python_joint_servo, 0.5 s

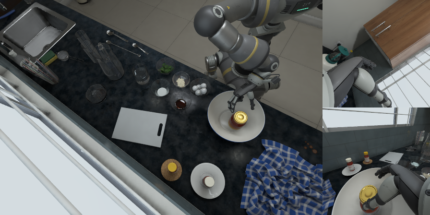R joints -37 128 29 138 -134 94 16, 508 -328 148, 70 -7 -71, -10 -100 0, 73, tips 13 -3 105, 20 82 106, 5 82 105, -8 34 55, -18 33 50. L joints 110 15 -67 117 -163 77 -10, 522 -148 526, 39 -90 17, -92 -39 1, 81, tips 13 10 103, 18 -89 104, 3 -90 105, -11 -90 102, -24 -88 86. Torso joints 247. Camera 743 -630 877, -40 -5 -92, 16 98 -13
right.servo_j([-0.644, 2.228, 0.499, 2.411, -2.335, 1.643, 0.286])
right.gripper.move(0.073)
right.move_thumb(0.013, -0.003, 0.105)
right.move_index(0.020, 0.082, 0.106)
right.move_middle(0.005, 0.082, 0.105)
right.move_ring(-0.008, 0.034, 0.055)
right.move_little(-0.018, 0.033, 0.050)
left.servo_j([1.923, 0.260, -1.161, 2.050, -2.840, 1.340, -0.180])
left.gripper.move(0.081)
left.move_thumb(0.013, 0.010, 0.103)
left.move_index(0.018, -0.089, 0.104)
left.move_middle(0.003, -0.090, 0.105)
left.move_ring(-0.011, -0.090, 0.102)
left.move_little(-0.024, -0.088, 0.086)
torso.move(0.247)

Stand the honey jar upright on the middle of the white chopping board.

right.servo_j([-0.760, 2.283, 0.502, 2.321, -2.385, 1.593, 0.336])
right.gripper.move(0.071)
right.move_thumb(0.013, -0.002, 0.105)
right.move_middle(0.005, 0.080, 0.105)
